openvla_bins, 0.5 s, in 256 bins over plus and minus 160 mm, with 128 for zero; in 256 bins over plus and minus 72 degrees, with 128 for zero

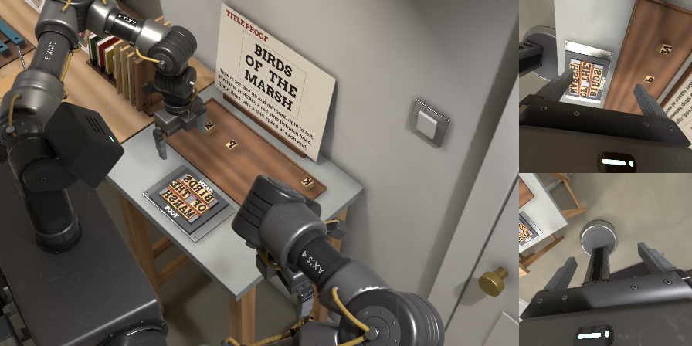R 39 186 1235, -1 61 79, 51 68 -52, 110. L -185 -78 1779, -1 62 79, 72 -54 44, 110. Camera 2347, 1 -61 -79

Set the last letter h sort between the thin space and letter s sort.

done
